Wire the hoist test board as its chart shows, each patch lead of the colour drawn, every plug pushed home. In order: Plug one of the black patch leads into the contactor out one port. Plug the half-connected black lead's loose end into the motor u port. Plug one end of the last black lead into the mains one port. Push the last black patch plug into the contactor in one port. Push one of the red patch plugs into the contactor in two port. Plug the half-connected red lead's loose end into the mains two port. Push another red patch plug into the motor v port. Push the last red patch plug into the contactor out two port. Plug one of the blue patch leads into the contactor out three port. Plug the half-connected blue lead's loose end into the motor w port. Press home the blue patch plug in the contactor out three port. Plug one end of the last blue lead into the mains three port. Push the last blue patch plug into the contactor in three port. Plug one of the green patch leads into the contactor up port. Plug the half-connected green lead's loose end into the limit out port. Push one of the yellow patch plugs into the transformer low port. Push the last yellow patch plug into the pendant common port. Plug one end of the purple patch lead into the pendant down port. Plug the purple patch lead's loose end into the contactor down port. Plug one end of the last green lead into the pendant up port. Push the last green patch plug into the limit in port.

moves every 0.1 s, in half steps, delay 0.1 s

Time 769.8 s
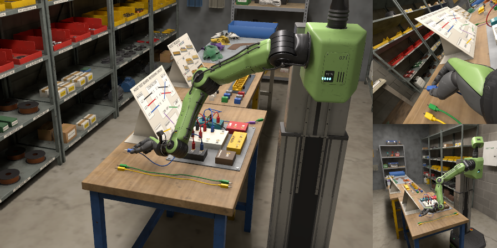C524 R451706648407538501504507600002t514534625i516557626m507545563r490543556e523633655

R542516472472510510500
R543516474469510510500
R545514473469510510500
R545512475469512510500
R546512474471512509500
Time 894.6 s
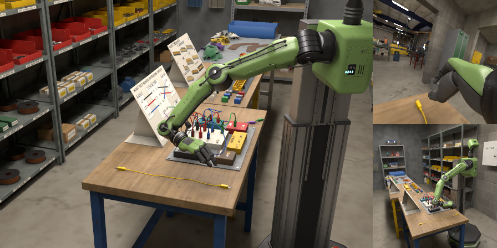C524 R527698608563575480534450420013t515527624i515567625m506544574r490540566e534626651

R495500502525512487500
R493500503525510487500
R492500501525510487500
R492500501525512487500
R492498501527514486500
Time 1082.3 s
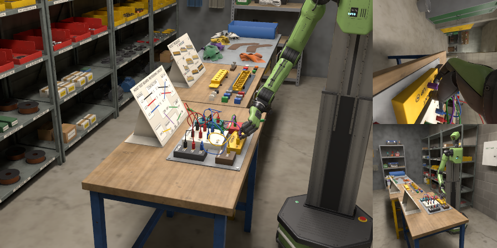C524 R565709697429570494510502401013t514528624i515568625m507544568r490542561e631637776

R504494500m499501504r500499504
R510488500m499500502r500499504
R520478502500500498500i500499500m500500502r500499502
R528468501500498498500m500500502
R536460503500498496500m500500502
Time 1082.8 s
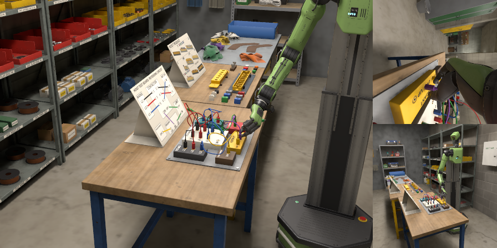C524 R569704697430571493511502401013t515528625i515567626m506544573r490540566e632636780

R542452503498498496500
R546446505498498496500
R548444505498496496500
R550442505498496496500
R550444507498496496500
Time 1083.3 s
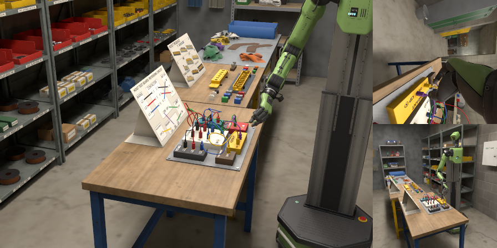C524 R581690698433573490514500401012t515528625i515567626m506543574r490540566e636633791

R542452519502496498500
R529466539510494502500
R517480556518490504500
R506492566522488509500
R498500570524486509500
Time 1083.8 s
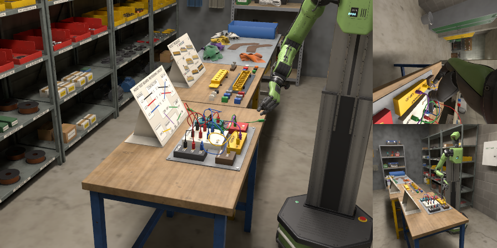C524 R588682709431572493521511403012t515528625i515567626m506543574r490540566e634626803

R494502570524486511500
R492502570526486511500
R492502566526484509500
R495500562524484509500
R495498560524486509500
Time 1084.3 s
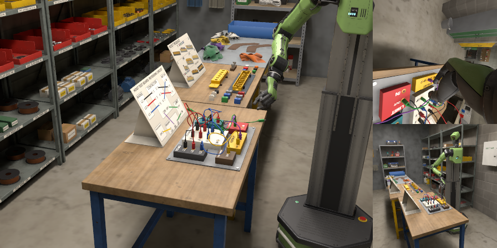C524 R586682727426567499532534411012t515528625i515567626m506543574r490540566e625613814

R495494554522486507500
R497494548520486506500
R497494544520488504500
R497494542520490504500
R495496536518490504500
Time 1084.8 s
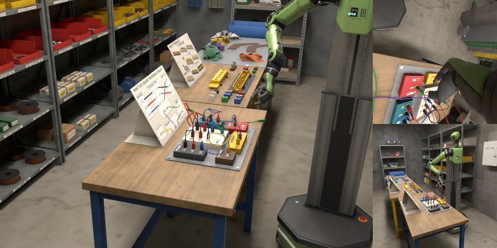C524 R585681740423563502540551424012t515528625i515567626m506543574r490540566e616601819

R495498530514492504500
R495498524512494502500
R496498518508496502500
R498500510506496502500
R500500504
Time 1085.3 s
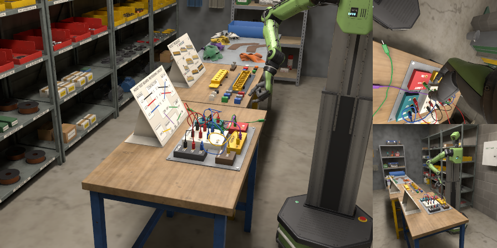C524 R583680746421561503542559431012t515528625i515567626m506543574r490540566e612596820

hold
hold
B502500497
B506500489
B513500476
R498500500 B521499463
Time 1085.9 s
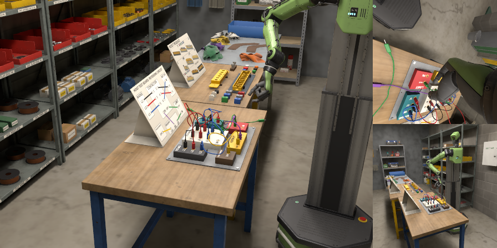C524 R583680747421561505541559431012t515528625i515567626m506543574r490540566e613596821

B527499451
B533498442
B537498434
R500500500500502500500 B541497427
B543497422
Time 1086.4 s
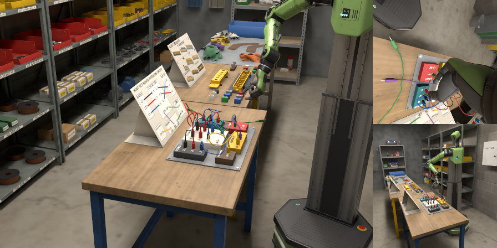C524 R575680757423561521526559424012t515528625i515567626m506543574r490540566e620596824

R500500500 B544497421
B544497422
B543497423
B540497427
B537497434
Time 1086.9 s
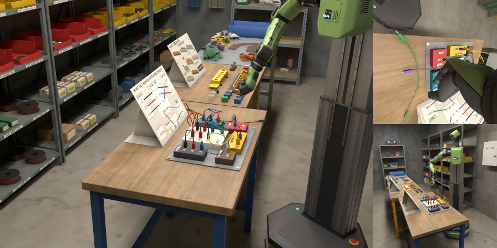C524 R568680774433561542503559420012t515528625i515567626m506543574r490540566e630596825

B532498444
B527498455
B520499466
R502500499 B513499478
B505499490
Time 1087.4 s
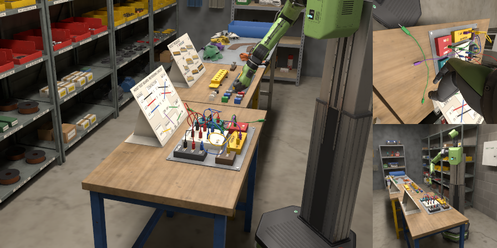C524 R565680785441561553489559420012t515528625i515567626m506543574r490540566e635596824

hold
R503498500500498500500
hold
hold
hold
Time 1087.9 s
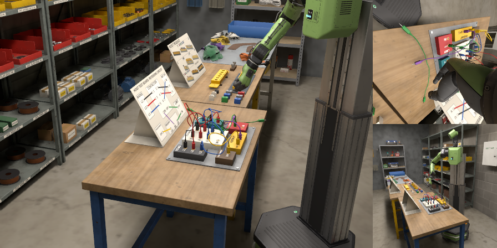C524 R566680786441561553489559420012t515528625i515567626m506543574r490540566e635596824

B500500500 E507503
E528510
E561520
E594531
E617538
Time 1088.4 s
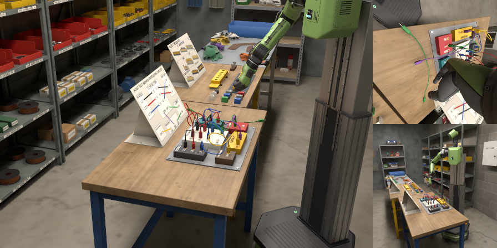C524 R566680786441561553489559420012t515528625i515567626m506543574r490540566e635596824

E623540
E610536
E581526
hold
hold
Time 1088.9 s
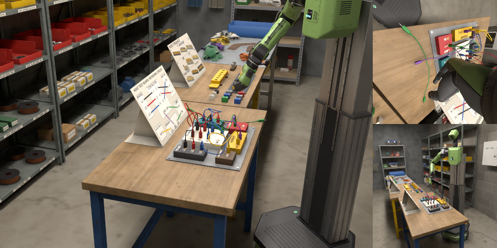C524 R566680786441561553489559420012t515528625i515567626m506543574r490540566e635596824

hold
hold
hold
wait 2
R500504500
R500516500e500516500
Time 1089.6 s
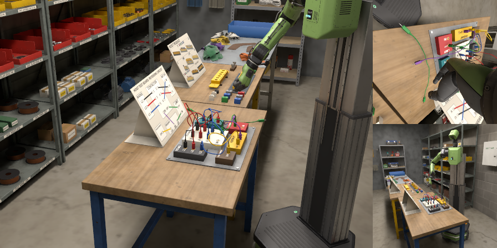C524 R566680786441561553489559420012t515528625i515567626m506543574r490540566e635596824

R500532500e498532500
R500544500e500544500
R498544500e500546500
R498534498e496536502
R500518498e496518504
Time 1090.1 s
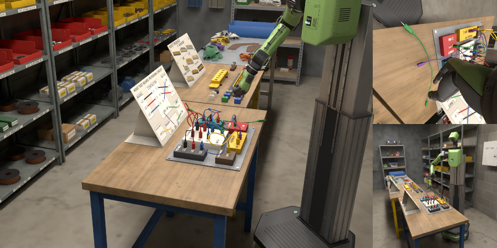C524 R566690786441561553489559420012t515528625i515567626m506543574r490540566e635606824

Re500504502
hold
hold
hold
R500500500506500500500
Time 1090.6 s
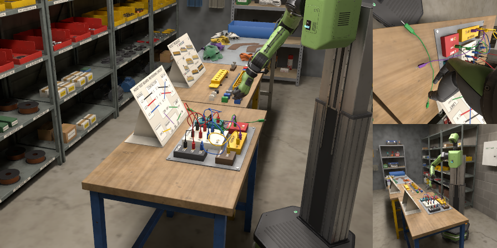C524 R566691786441561553489559420012t515528625i515567626m506543574r490540566e635607824

R500500500514502499500
R502502498520502497500
R502504496525502494500
R500508494527502488500
R498512494527500484500
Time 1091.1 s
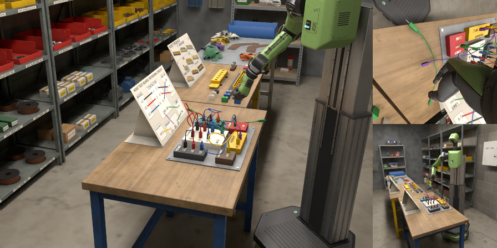C524 R566691786444554563490571431012t515528625i515567626m506543574r490540566e642620815

R497516492527496480500
R495518492524494476500
R492522493522494475500
R488522495520492473500
R486524495518492471500
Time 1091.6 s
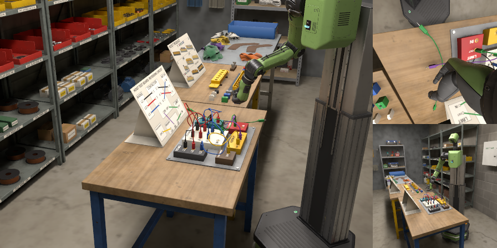C524 R565696784451549572508585448012t515528625i515567626m506543574r490540566e640636799

R482524497516490471500
R480524503516490471500
R477524508514490471500
R473522512514490471500
R471522518514490471500
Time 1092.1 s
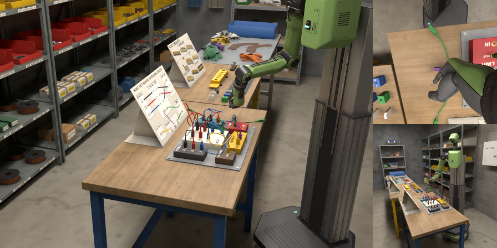C524 R560702785457550575535586463012t515528625i515567626m506543574r490540566e629644788

R466520528514492471500
R465518536514492471500
R465514542514494471500
R467510546512496469500
R471508544510498469500
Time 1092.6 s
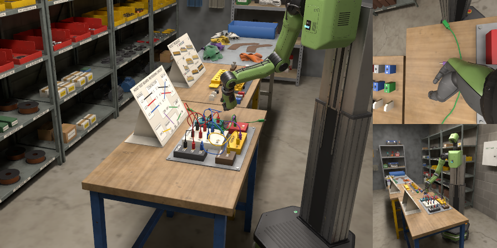C524 R552707794466551579560577477012t515528625i515567626m506543574r490540566e613645782

R475506538506498468500
R480504529504500468500
R486502521500502468500
R491502511498504468500
R496500502496504468500
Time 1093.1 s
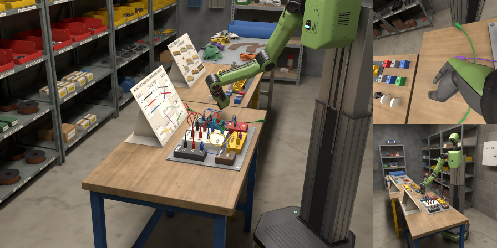C524 R547709803481556581580556480012t515528625i515567626m506543574r490540566e597642776

R499500488494506470500
R504502478492506471500
R507502464490506471500
R509500453488506473500
R512498439488506473500
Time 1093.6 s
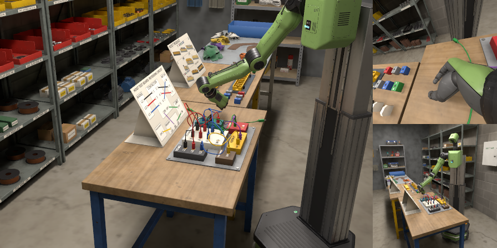C524 R548709797502564577591531472012t515528625i515567626m506543574r490540566e584638766

R515498427488506473500
R516496421488504475500
R518494419488502475500
R519494425490502477500
R523492435492502477500
